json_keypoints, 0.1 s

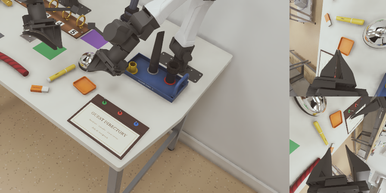R 401 -28 124, 36 61 -71, 12 72 68, 45. L 381 103 92, 54 -29 -79, -82 1 -57, 4. Camera 974 633 884, -59 -29 -75, -58 81 13
{"right": {"points": [357.9, -101.0, 209.3, 396.6, -51.6, 102.0, 404.4, -4.7, 145.9]}, "left": {"points": [315.3, 137.9, 186.6, 370.9, 103.5, 85.3, 390.3, 103.3, 98.8]}}

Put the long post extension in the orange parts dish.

{"right": {"points": [356.3, -103.9, 210.3, 395.2, -54.5, 103.1, 403.1, -7.8, 147.0]}, "left": {"points": [316.4, 129.3, 181.1, 373.7, 94.4, 81.1, 390.1, 94.0, 92.6]}}
